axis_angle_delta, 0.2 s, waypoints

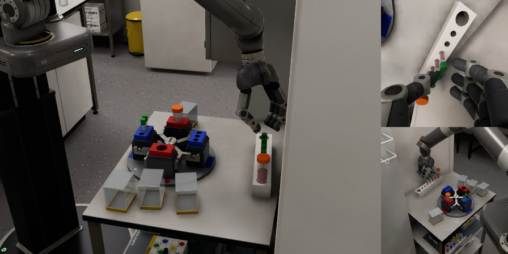R 745 266 987, 28 -5 -96, 53 84 11, 25, tips 0 -25 176, 30 23 178, 0 23 178, -30 22 178. Base. Camera 1343 -735 1637, -57 65 -50, 76 65 -2

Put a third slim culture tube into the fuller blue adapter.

position: 0.1 0.1 -0.8; rotation: 0.41 -0.84 -0.35 0.1; gripper: 2.5; thumb: 0.0 0.0 0.0; index: 0.0 0.0 0.0; middle: 0.0 0.0 0.0; ring: 0.0 -0.1 0.0
base: 0.0 0.0 0.0
